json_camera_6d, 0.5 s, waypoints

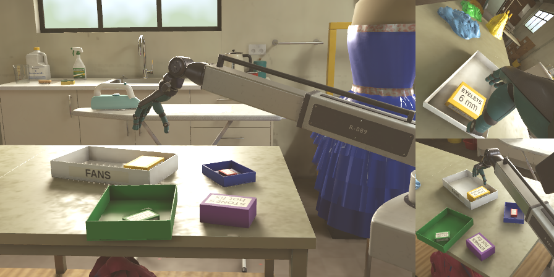R -190 -34 1488, 0 97 23, -94 -8 34, 93, tips 15 -10 122, 21 103 119, 4 105 123, -13 106 119, -28 101 98. Camera 474, -1 -97 -23
{"arm": {"position": [-0.190, -0.034, 1.488], "rotation": [-0.348, 0.218, -0.912, -0.938, -0.077, 0.339], "gripper": 0.093, "thumb": [0.015, -0.010, 0.122], "index": [0.021, 0.103, 0.119], "middle": [0.004, 0.105, 0.123], "ring": [-0.013, 0.106, 0.119], "little": [-0.028, 0.101, 0.098]}}

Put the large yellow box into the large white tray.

{"arm": {"position": [-0.181, -0.054, 1.479], "rotation": [-0.347, 0.211, -0.914, -0.938, -0.063, 0.342], "gripper": 0.093, "thumb": [0.015, -0.010, 0.122], "index": [0.021, 0.104, 0.119], "middle": [0.004, 0.105, 0.123], "ring": [-0.013, 0.106, 0.119], "little": [-0.028, 0.101, 0.099]}}
